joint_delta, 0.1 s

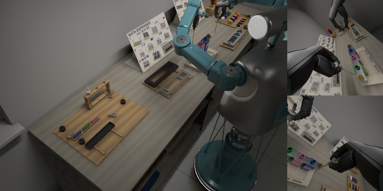R joints 125 41 -104 89 -99 64 -140, 618 -208 338, 9 -6 -99, 98 20 7, 7, tips 15 36 124, 24 58 126, 6 57 125. L joints 102 15 -70 69 81 -71 7, 609 5 326, 3 -3 -100, -68 73 -5, 7, tips 16 -37 124, 24 -59 125, 7 -59 125. Torso joints 291. Base. Camera -470 1005 1139, 61 -35 -72, -49 -87 1

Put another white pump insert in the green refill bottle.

R500500500501500500500493t500505498i499497499m501498499 L484442501449508529438493t500495499i500502499m500503499 B500500500
